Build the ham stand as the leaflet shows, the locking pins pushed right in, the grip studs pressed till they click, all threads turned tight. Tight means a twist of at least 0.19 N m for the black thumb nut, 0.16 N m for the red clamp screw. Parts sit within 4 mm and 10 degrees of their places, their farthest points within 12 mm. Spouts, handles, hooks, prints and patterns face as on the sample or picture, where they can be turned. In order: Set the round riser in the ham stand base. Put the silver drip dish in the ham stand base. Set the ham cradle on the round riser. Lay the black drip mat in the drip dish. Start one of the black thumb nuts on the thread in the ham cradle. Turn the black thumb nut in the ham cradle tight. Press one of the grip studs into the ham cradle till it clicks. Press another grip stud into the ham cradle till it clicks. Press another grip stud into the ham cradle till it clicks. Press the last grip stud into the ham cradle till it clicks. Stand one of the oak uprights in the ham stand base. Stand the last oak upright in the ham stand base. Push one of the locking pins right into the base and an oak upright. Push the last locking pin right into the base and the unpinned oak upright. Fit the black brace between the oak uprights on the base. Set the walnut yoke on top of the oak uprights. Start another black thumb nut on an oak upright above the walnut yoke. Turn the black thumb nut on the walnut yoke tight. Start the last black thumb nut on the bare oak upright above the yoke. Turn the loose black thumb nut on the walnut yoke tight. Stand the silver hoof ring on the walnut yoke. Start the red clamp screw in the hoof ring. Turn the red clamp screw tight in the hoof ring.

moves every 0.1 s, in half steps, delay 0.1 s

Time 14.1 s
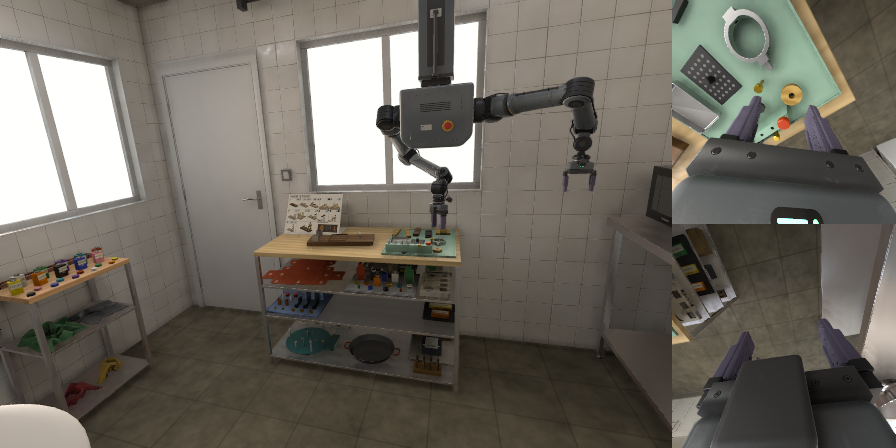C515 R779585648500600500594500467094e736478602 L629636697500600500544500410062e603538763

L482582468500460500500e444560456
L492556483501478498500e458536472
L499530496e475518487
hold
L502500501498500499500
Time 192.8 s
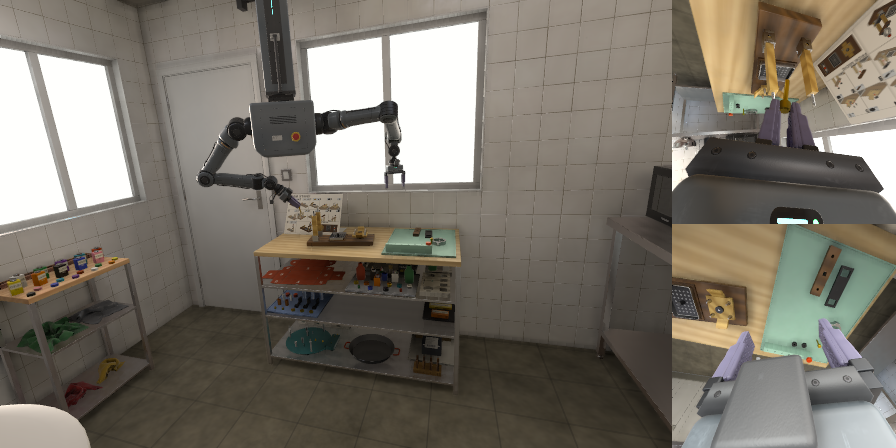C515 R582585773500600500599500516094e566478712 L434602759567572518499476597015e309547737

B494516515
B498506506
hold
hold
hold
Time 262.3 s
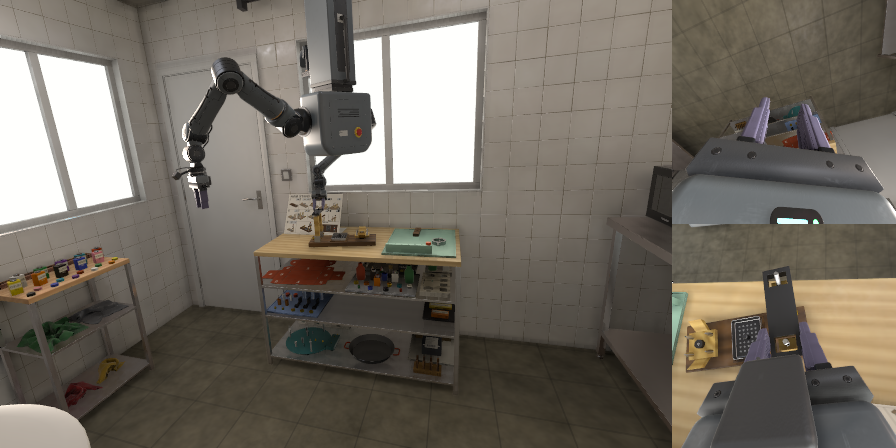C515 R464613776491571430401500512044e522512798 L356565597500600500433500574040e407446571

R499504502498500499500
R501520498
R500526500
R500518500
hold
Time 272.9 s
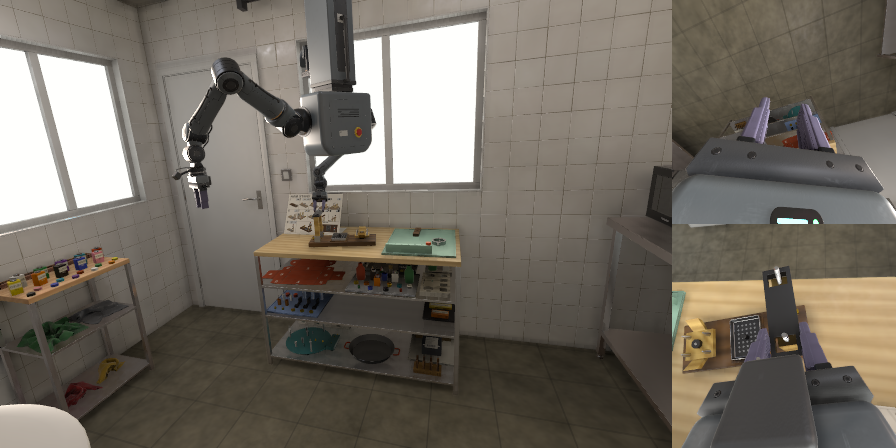C515 R464616776491570430401500512044e521514796 L356566597500600500433500574040e407446571

R500506494
R499506496
R497506495
R497506497
R497506497
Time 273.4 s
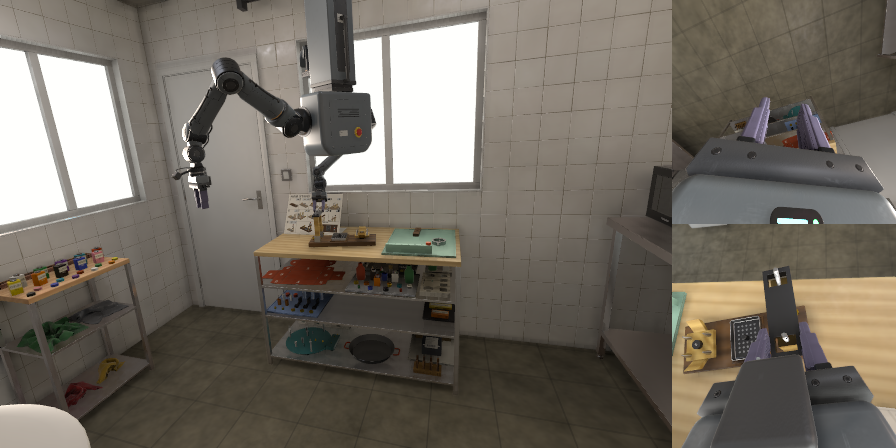C515 R464616775492570429401500512044e520514796 L356566597500600500433500574040e407446571

R495504497
R494504498
R496506501
hold
R499504502
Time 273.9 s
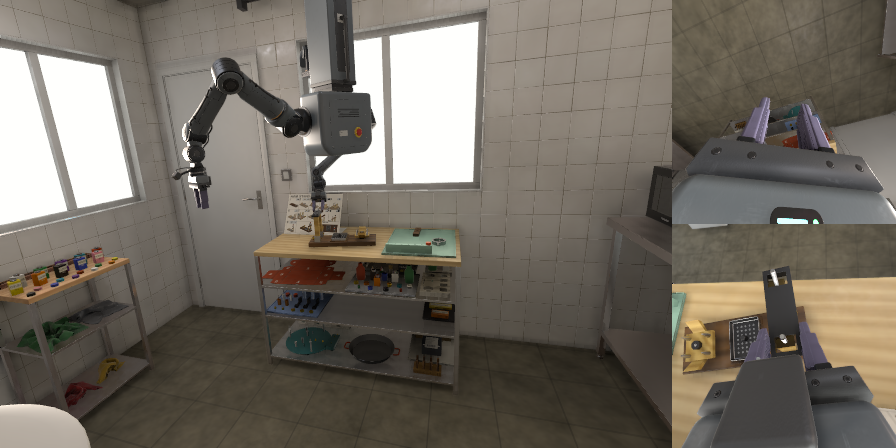C515 R463616775492570429401501512044e519515796 L356566597500600500433500574040e407446571

R499506504
hold
R498504501
hold
R498506501
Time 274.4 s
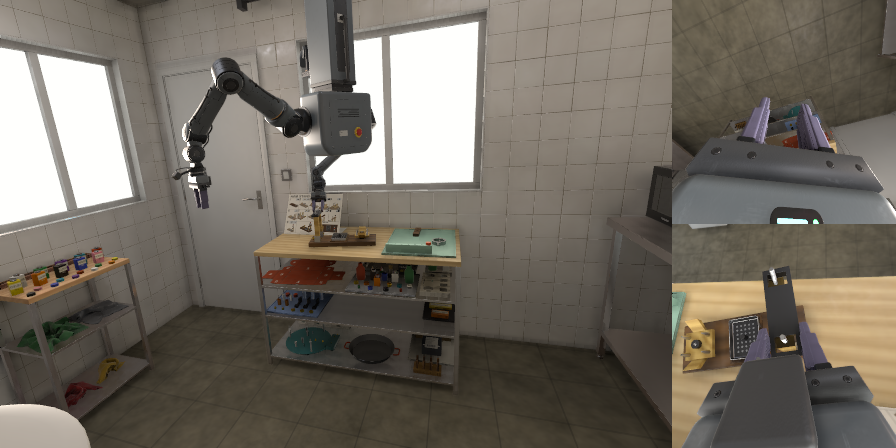C515 R463616776492570429401501512044e518515796 L356566597500600500433500574040e407446571

R499506502
R499506502
hold
R502504501
hold
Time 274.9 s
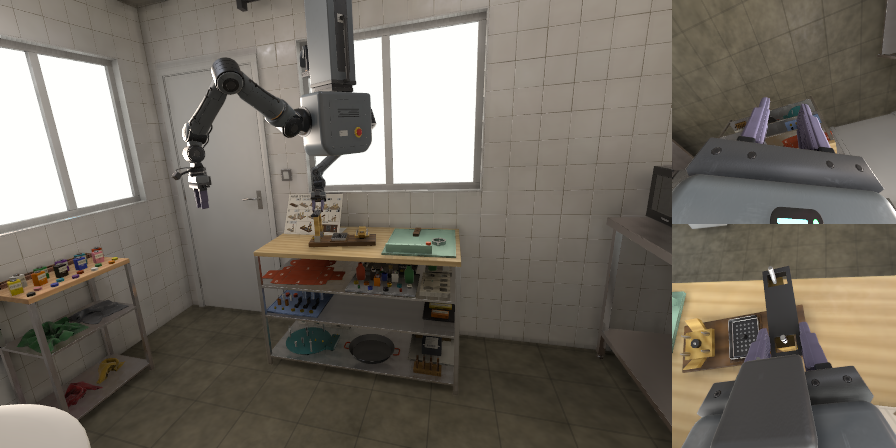C515 R462616777492570429401501512044e517515796 L356566597500600500433500574040e407446571

R500506500
R499506502
R501506502
R503506503
hold
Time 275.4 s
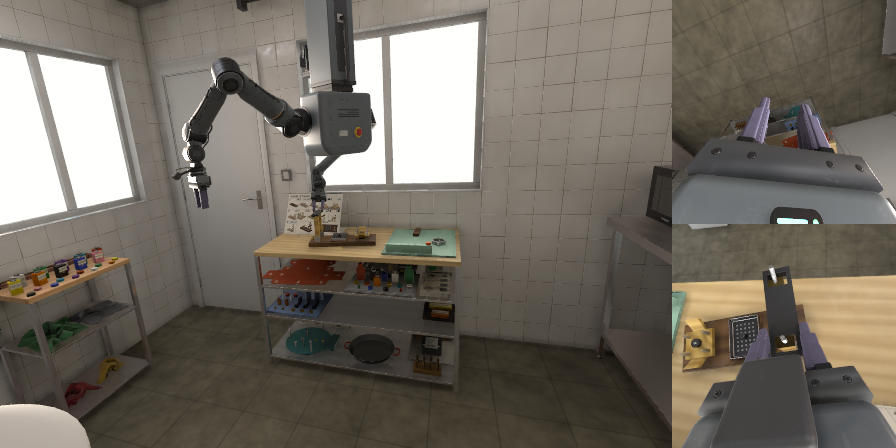C515 R463616777492570429401501512044e517514796 L356566597500600500433500574040e407446571

R503504503
R502504501
hold
R501506498
R500508500
hold
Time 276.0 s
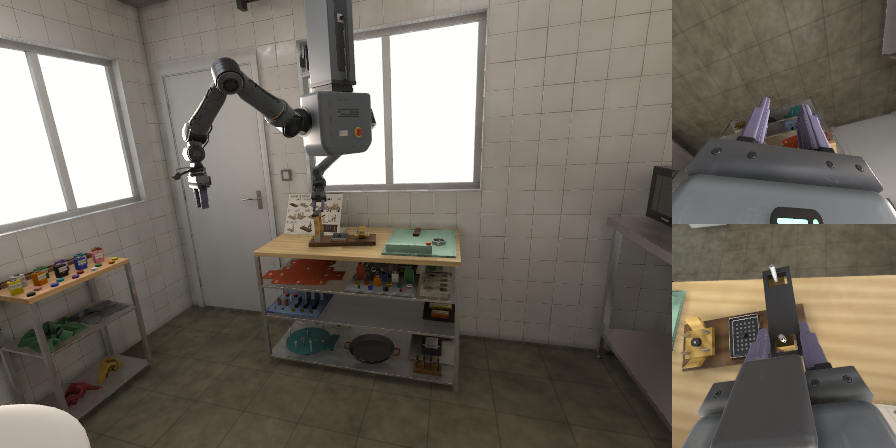C515 R463616777491570429401500512044e518514796 L356566597500600500433500574040e407446571

R502508499
R504506499
R506506500
R506506500
R508506500
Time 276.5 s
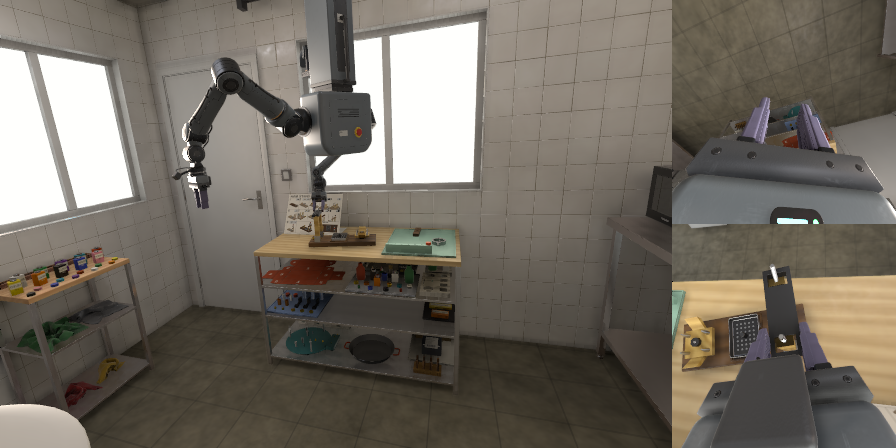C515 R463616778491570429401500512044e518514796 L356566597500600500433500574040e407446571

R508506500
R508506500
R507506498
hold
R507506498
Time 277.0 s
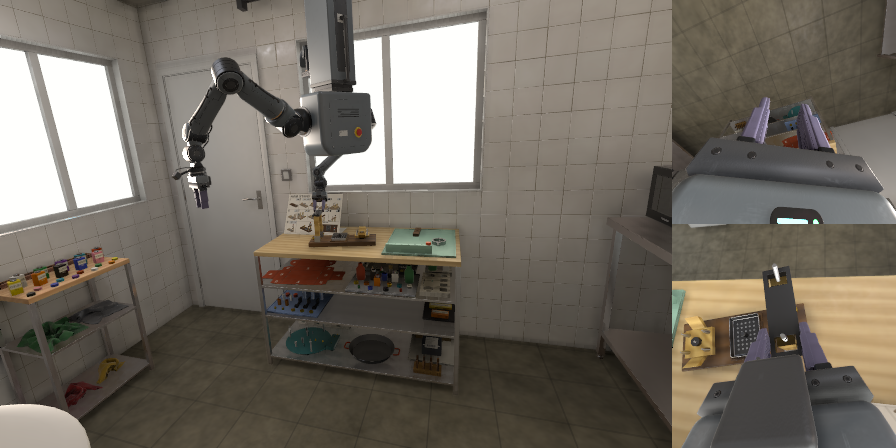C515 R464616778491570429401499512044e519514796 L356565597500600500433500574040e407446571

R507506496
hold
R503506495
hold
R504506493
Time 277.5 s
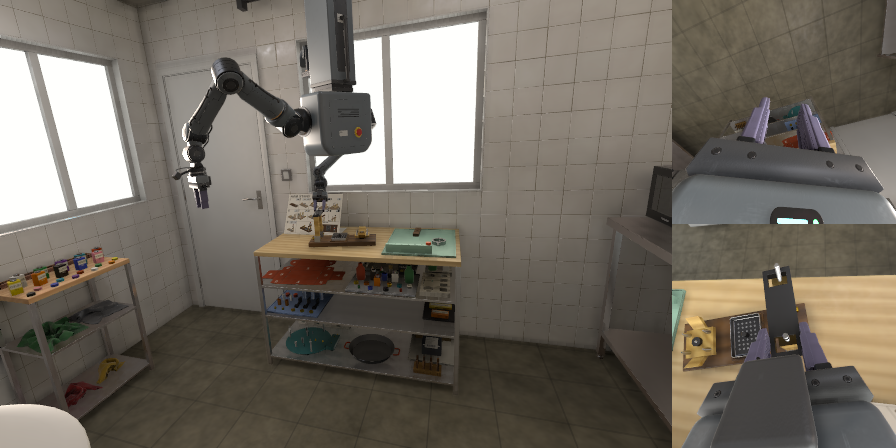C515 R465616777491571430401499512044e520514796 L356566597500600500433500574040e407446571

hold
R505506495
R503506495
hold
R502506494
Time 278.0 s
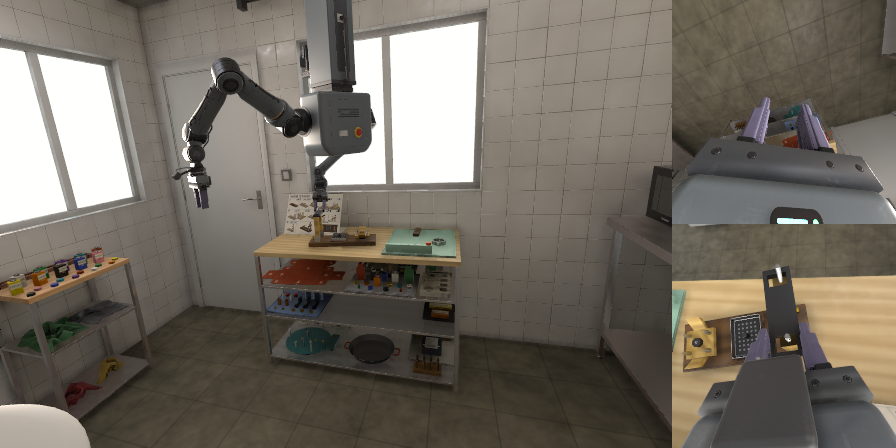C515 R465616776491571430401499512044e521514797 L356566597500600500433500574040e407446571

R502506492
hold
R503506495
R502506494
hold
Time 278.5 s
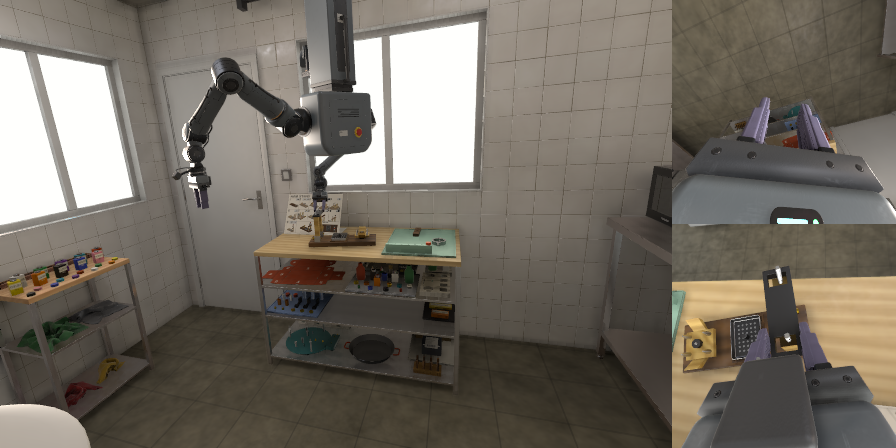C515 R465616776491571430401499512044e521514797 L356566597500600500433500574040e407446571

R502506494
R500506494
hold
R500504494
R499506496
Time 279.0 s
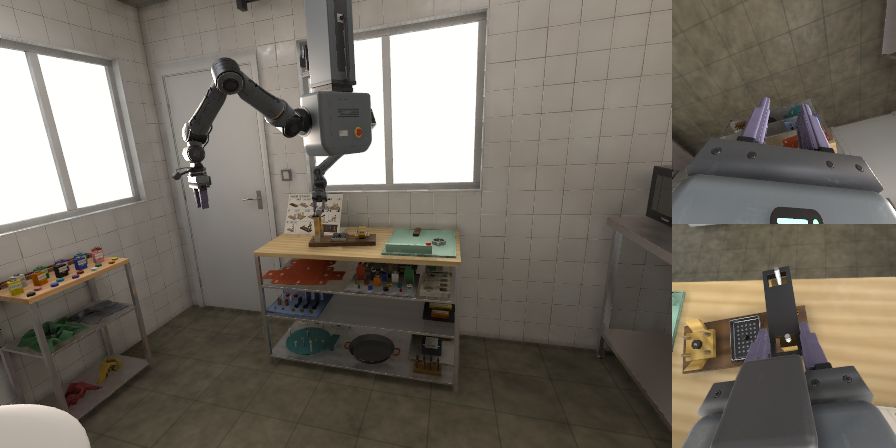C515 R464616775491571430401500512044e521514797 L356566597500600500433500574040e407446571

R497506495
R499506498
R498506499
hold
R497504497
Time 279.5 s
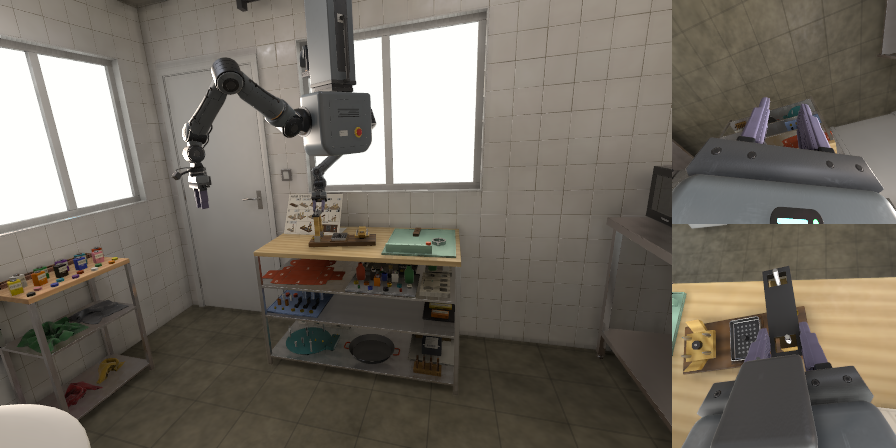C515 R464616775491570429401500512044e520515796 L356566597500600500433500574040e407446571

R496504499
R496506501
hold
R500500500
R501502498
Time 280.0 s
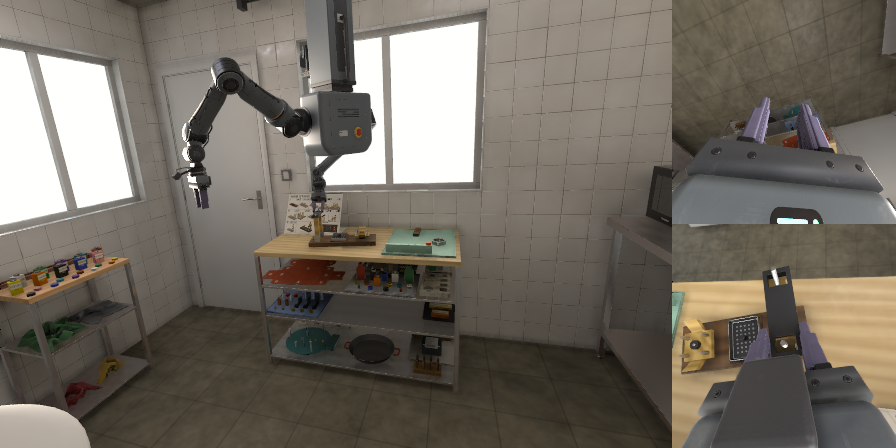C515 R463617775492571430401500512044e519515796 L356565597500600500433500574040e407446571

R501504498
R500506500
R500506500
R500506500
R500508500
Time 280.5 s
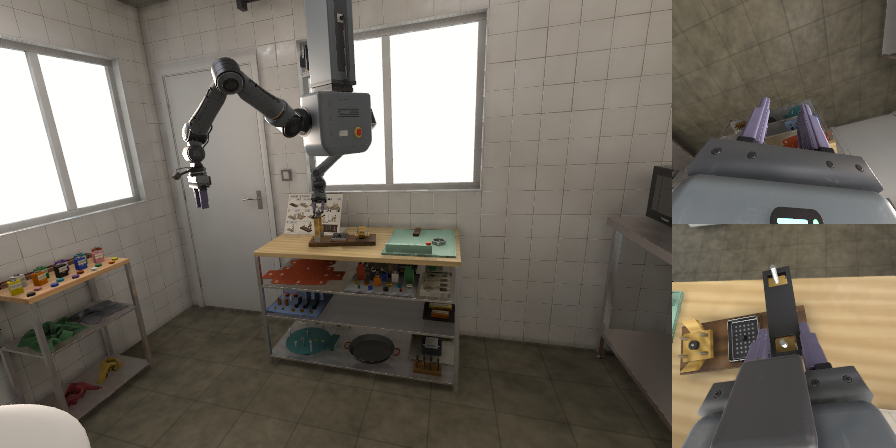C515 R463618775491571430401500512044e519516796 L356565597500600500433500574040e407446571

R500508500
R500506500
R500506500
R500506500
R500506500
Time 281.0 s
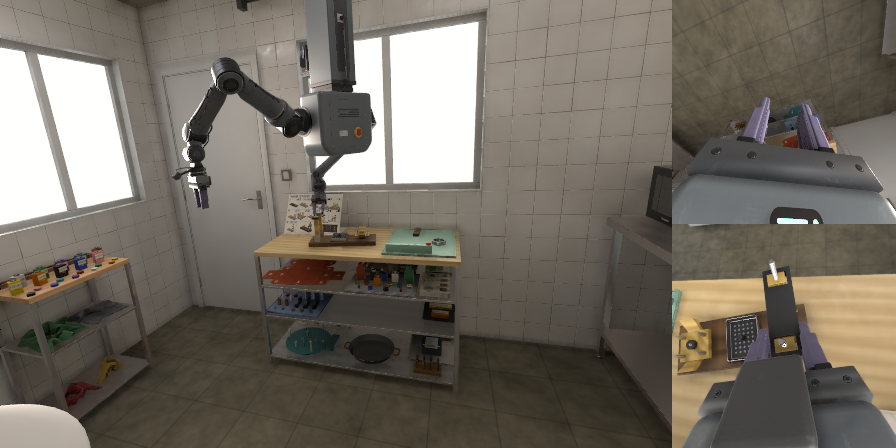C515 R463620775491571430401500512044e518517795 L356565597500600500433500574040e407446571

R500506500
R500506500
R500506500
R500506500
R500506500
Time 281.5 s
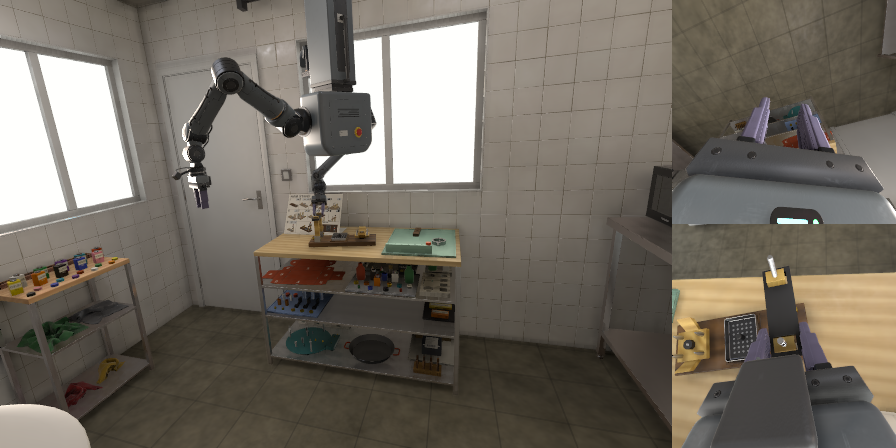C515 R463621775491571430401500512044e517518794 L356566597500600500433500574040e407446571

R500506500
R500506500
R500506500
R500506500
R500506500
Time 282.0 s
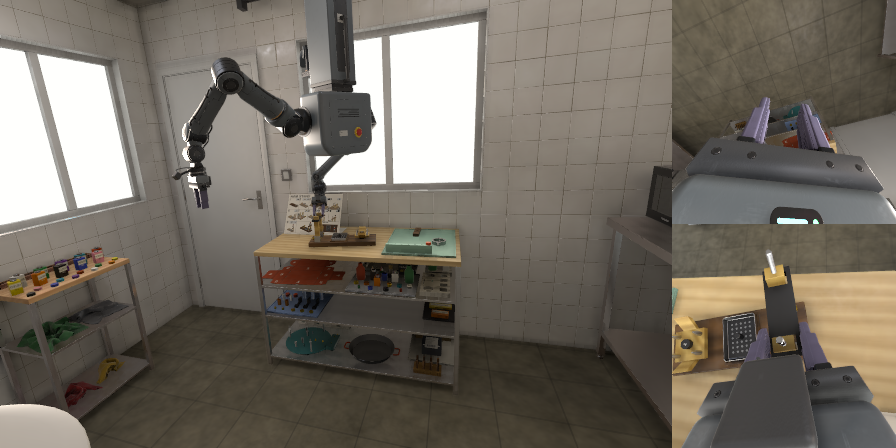C515 R463623775491571430401500512044e516519793 L356566597500600500433500574040e407446571

R500506500
R500506500
R500506500
R500506500
R500506500
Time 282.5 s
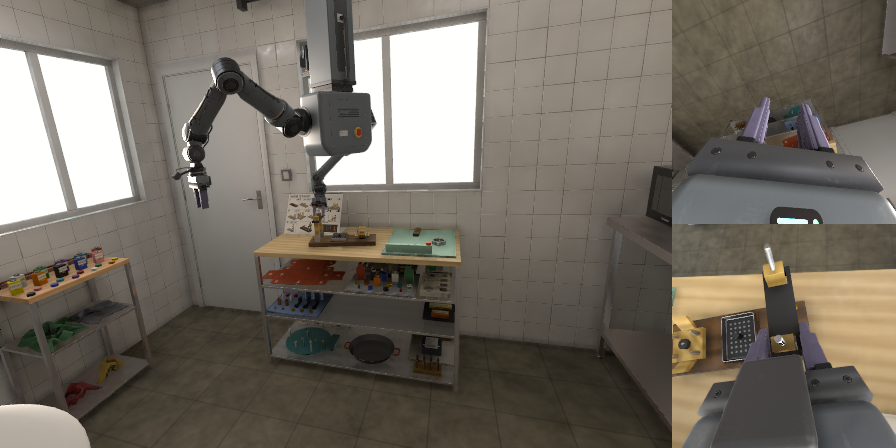C515 R463625775491571430401500512044e515520793 L356566597500600500433500574040e407446571

R500506500
R500506500
R498506499
R498506499
R500506500
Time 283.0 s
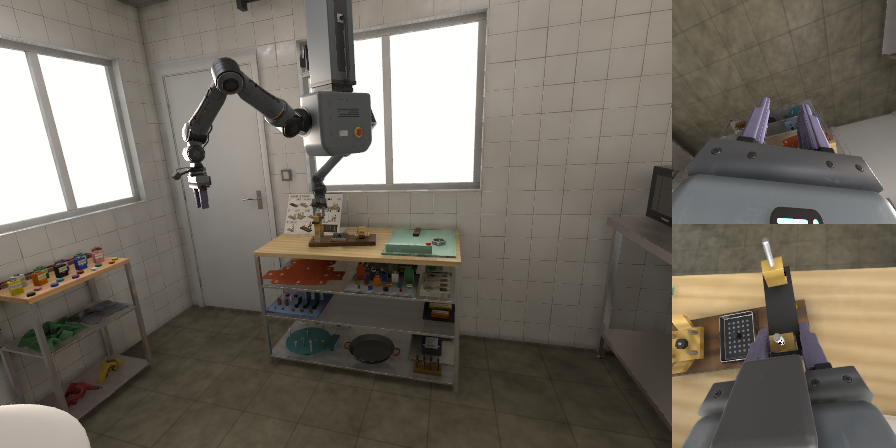C515 R463627775491571430401500512044e514521792 L356566597500600500433500574040e407446571

R500506500
R500506500
R500506500
R500506500
R500506500
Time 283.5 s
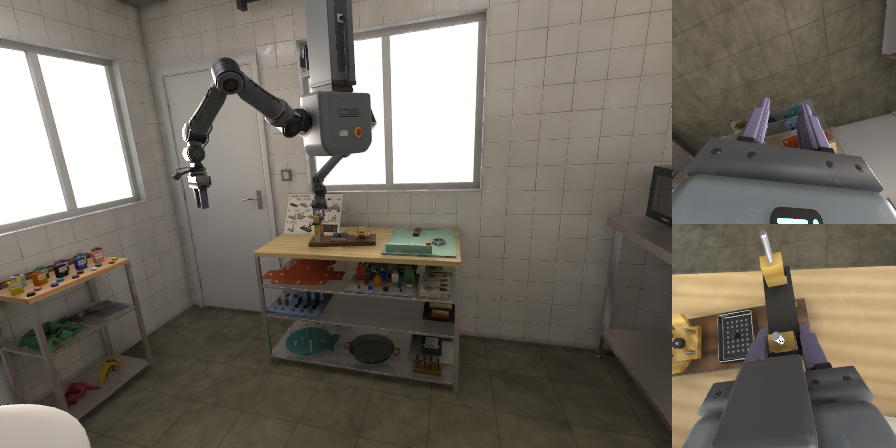C515 R463628775491571430401500512044e513522791 L356566597500600500433500574040e407446571

R500506500
R500506500
R500504500
R500504500
R500506500
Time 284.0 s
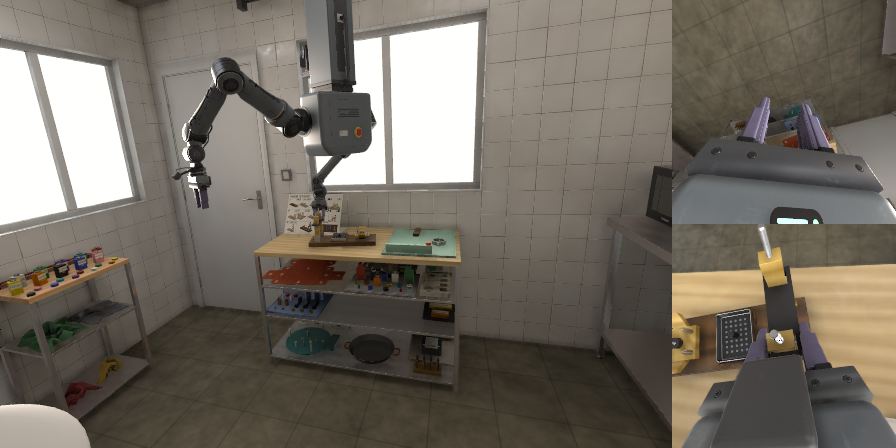C515 R463630775491571430401500512044e512523790 L356566597500600500433500574040e407446571

R500506500
R500506500
R500506500
R500506500
R500506500
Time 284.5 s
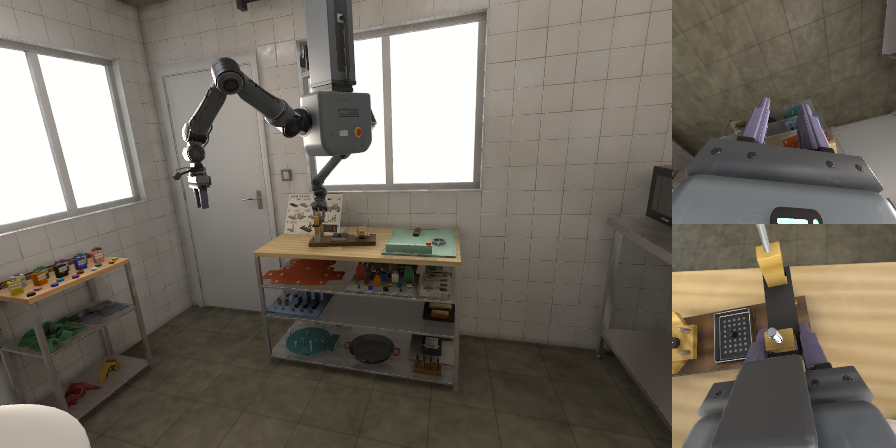C515 R463631775491571430401500512044e510524789 L356566597500600500433500574040e407446571

R500506500
R500506500
R500506500
R500506500
R500506500
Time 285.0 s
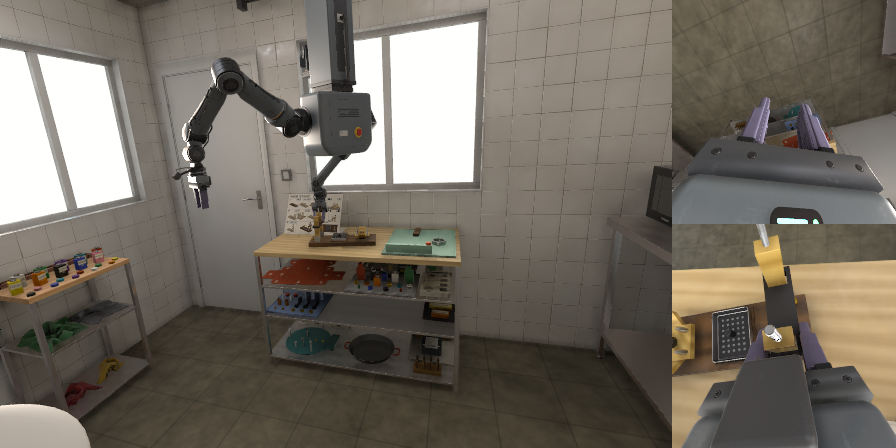C515 R463633775491571430401500512044e509526788 L356566597500600500433500574040e407446571

R500504500
R500504500
R500506500
R500506500
R500506500
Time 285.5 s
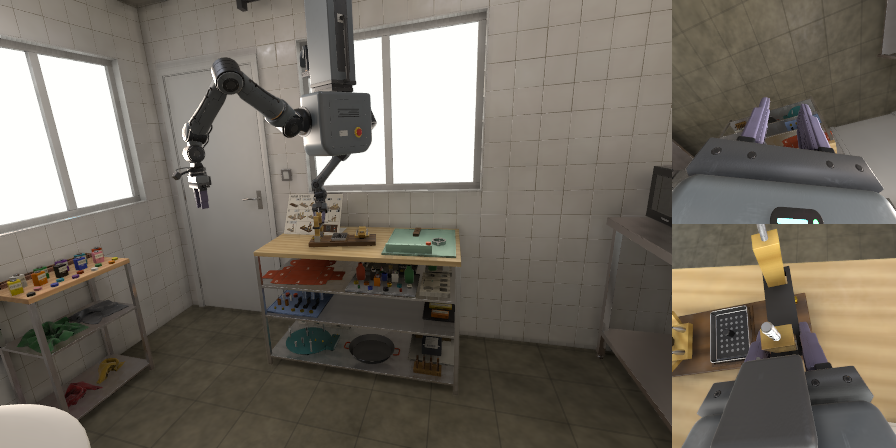C515 R463635775491571430401500512044e508527787 L356566597500600500433500574040e407446571

R500506500
R500506500
hold
hold
hold
hold
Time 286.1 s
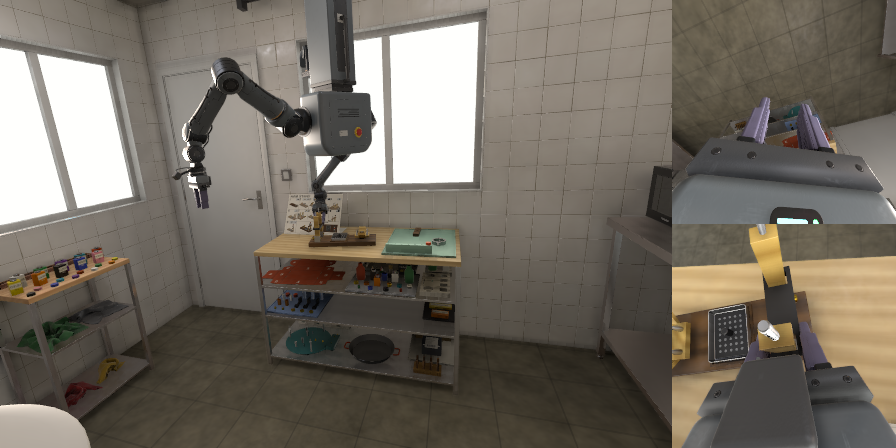C515 R463636775491571430401500512044e507528785 L356566597500600500433500574040e407446571

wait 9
R501486502
R503478505
R504496507
R503526503
R502550499
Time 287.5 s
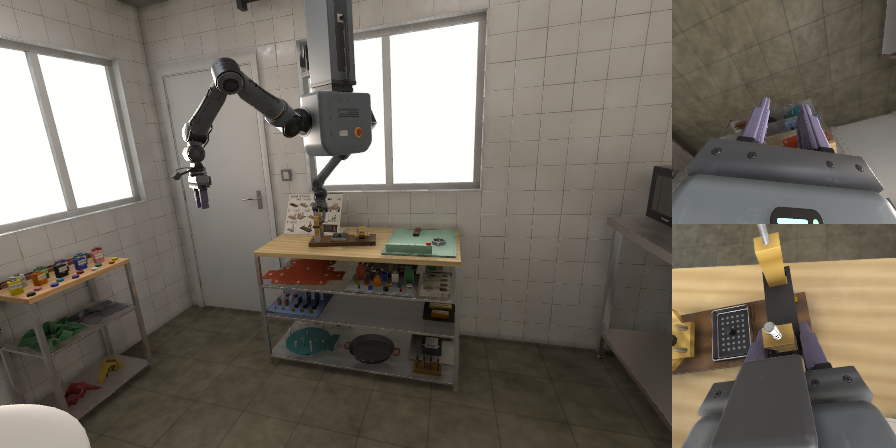C515 R464634776491571430401500512044e509526787 L356566597500600500433500574040e407446571

R501556498
R499546498
R498532499
R499516502
hold
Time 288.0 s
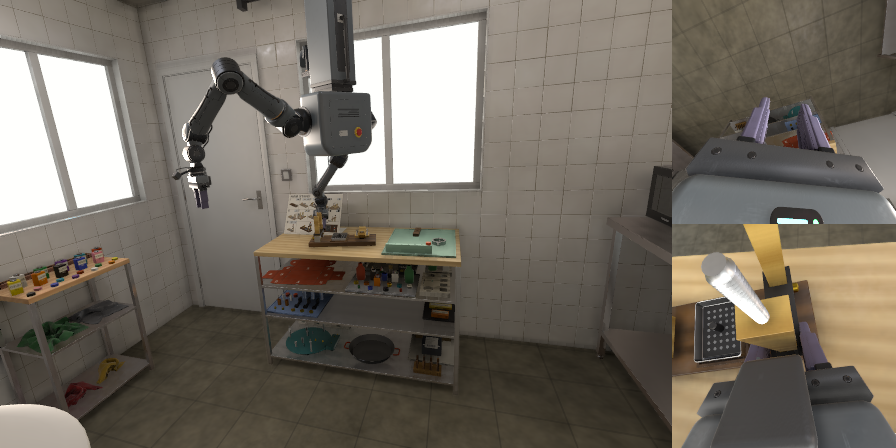C515 R464646776492570430401500512044e500537775 L356565597500600500433500574040e407446571

hold
hold
R500502500500498500510
hold
hold
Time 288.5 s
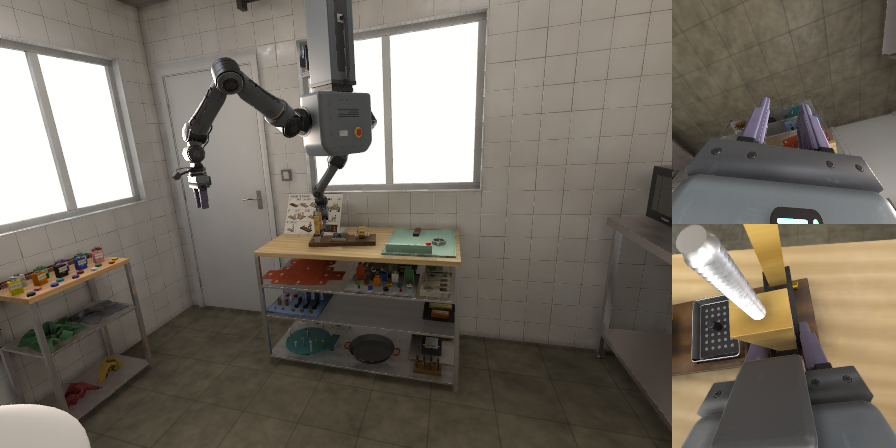C515 R464646776492571430401500512044e500538774 L356566597500600500433500574040e407446571

hold
hold
hold
R501482511
R504464522
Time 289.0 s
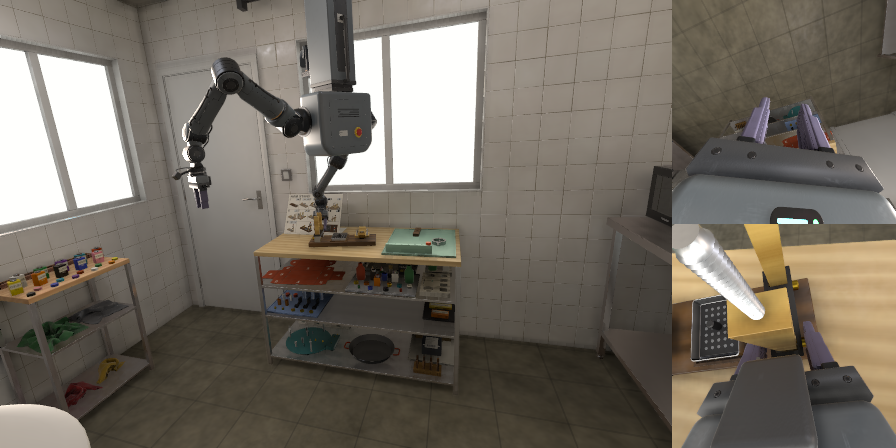C515 R464646776492571430401500511054e500538773 L356566597500600500433500574040e407446571

R505444536
R506432539
R504426532500500500500
R504426518
R507416504
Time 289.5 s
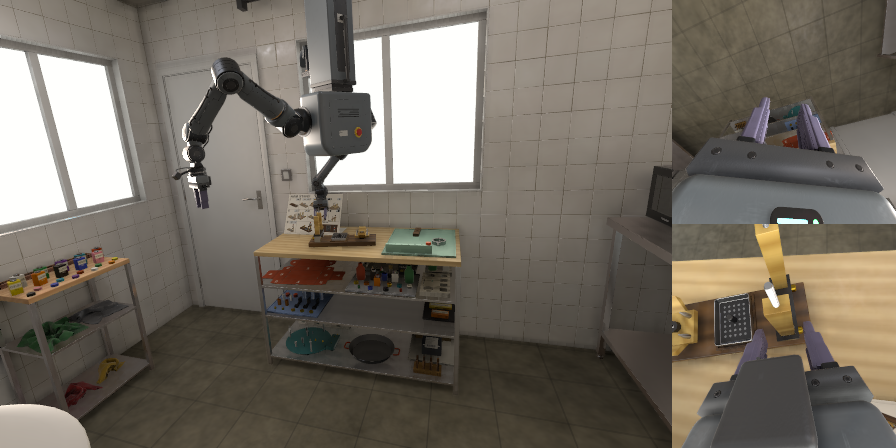C515 R465629784492571430401500512054e505525786 L356566597500600500433500574040e407446571

R510404494
R519410484
R530426473
R544450458
R555478451
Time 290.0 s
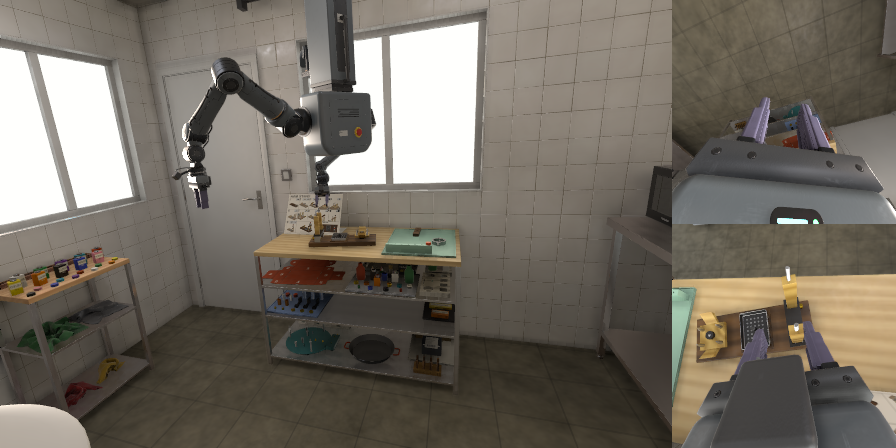C515 R470607781492571430401500512054e525510799 L356565597500600500433500574040e407446571

R557522449
R552558454
R542578462
R532580473
R519564484
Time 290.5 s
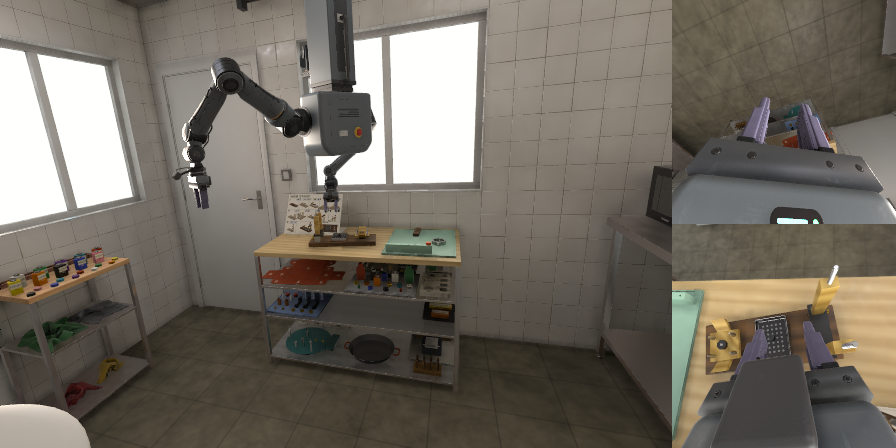C515 R484618769492571430401500512054e540514799 L356566597500600500433500574040e407446571

R511544491
R503522497
hold
R500500500
hold
hold
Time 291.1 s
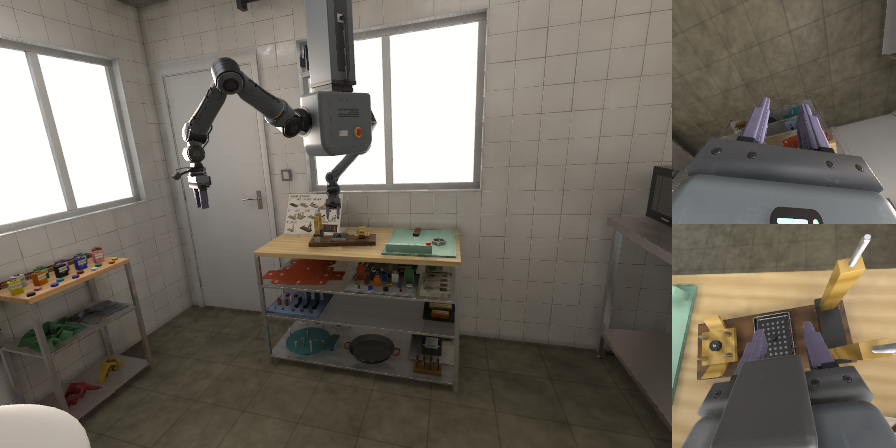C515 R486627767492571430401500512054e538519796 L356566597500600500433500574040e407446571

hold
R504488501
R514478502502502499497
R538486506507502498500
R564502507509502496500
R585516508514502495500
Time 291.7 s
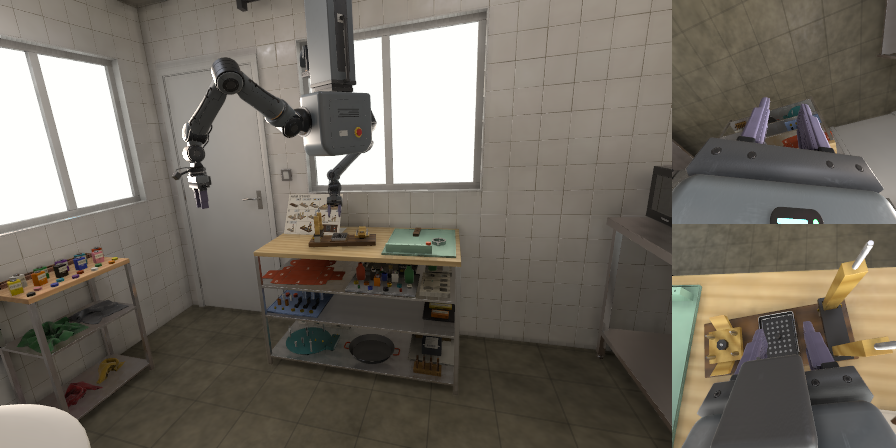C515 R490624767492573432401501513054e544517797 L356565597500600500433500574040e407446571

R599522510516504496500e574476495
R605522510516504496500
R605522510518504495500
R605522510518504495500
R605522512518504495500
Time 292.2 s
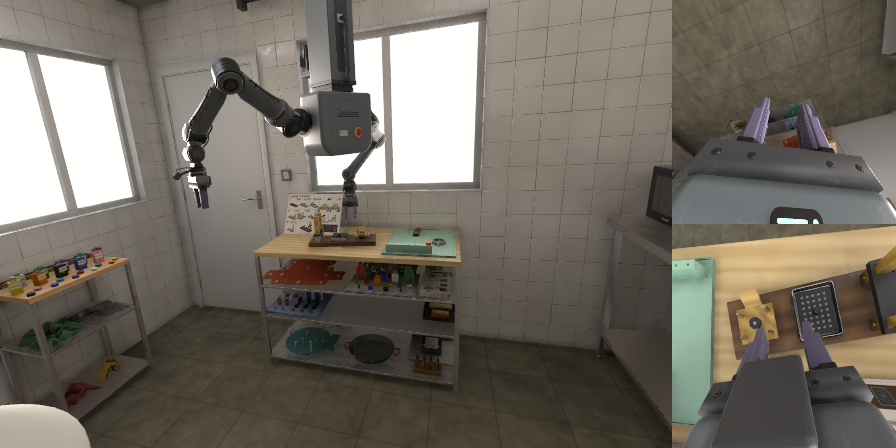C515 R516629770493582443401503516051e563511795 L356566597500600500433500574040e407446571

R605522512518504496500
R605522512516504496500
R605520510516506494500
R603520511518506495500
R605522512518504496500
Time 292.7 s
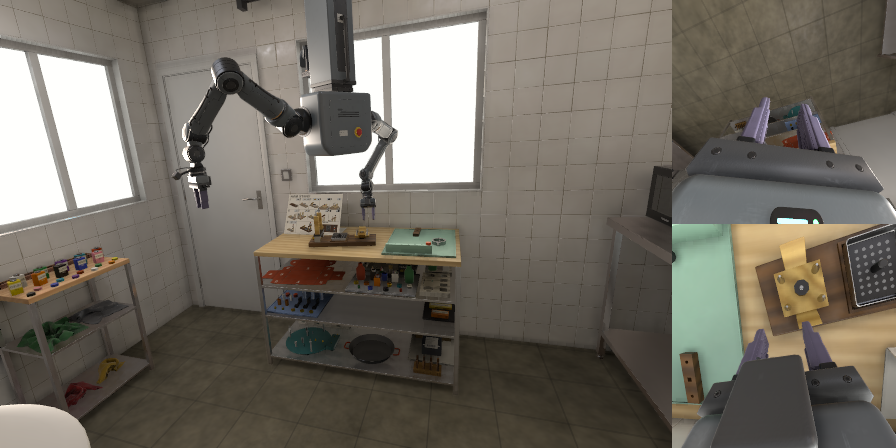C515 R545635773495590457402505521051e581506789 L356566597500600500433500574040e407446571

R605522512518504496500
R605520512518506496500
R605520512518506496500
R605520512518504496500
R603520511518504496500
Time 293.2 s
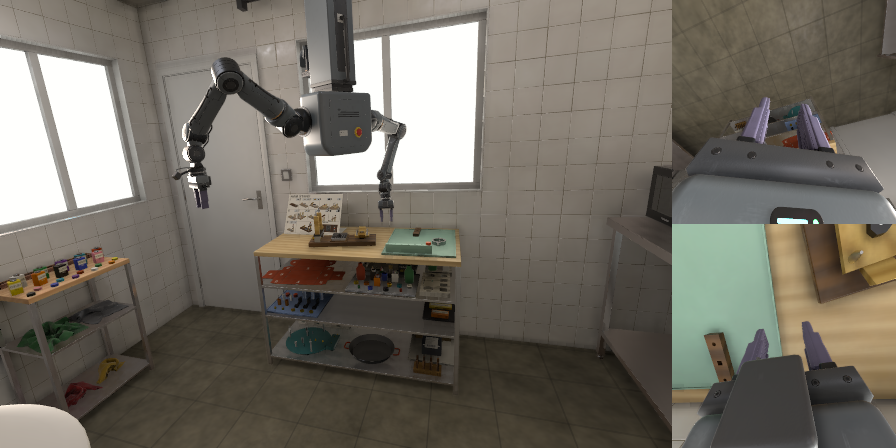C515 R574641776497596473404504527051e592501782 L356566597500600500433500574040e407446571

R605520512518506496500
R605520512519506497500
R605520512519504497500
R603520511517504498500
R592522511515504498500
